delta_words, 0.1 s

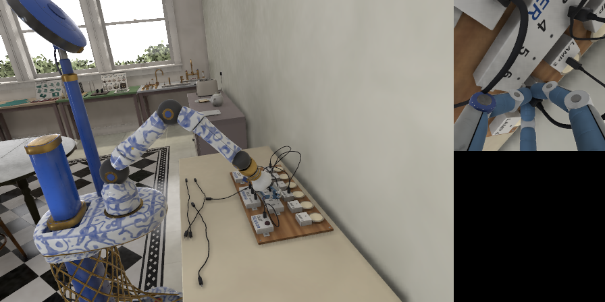R 150 670 1091, 54 81 21, 77 -58 26, 4, tips 0 -5 144, 11 4 146, -12 5 145. Base. Camera 750, -3 38 93, 100 9 0

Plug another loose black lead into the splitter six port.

R right 1 down 8 near 1 tipaway 1 tipright 1 close 4t500505497i486495492m513495493 B500500500
